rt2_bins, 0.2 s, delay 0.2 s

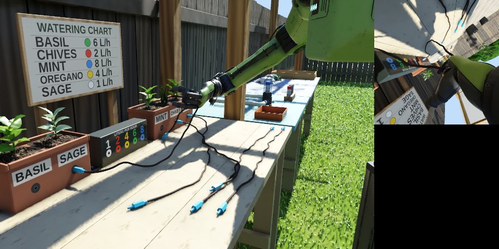R 416 -479 196, 97 18 15, -10 90 -41, 54, tips 15 0 124, 15 94 126, 6 44 74, -10 40 66. Base. Camera 308 523 370, 7 -96 -26, -100 -7 0

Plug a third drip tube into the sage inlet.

0 129 119 126 123 127 121 110 128 128 128 128 128 128 128 128 128 128 128 128 128 128 128
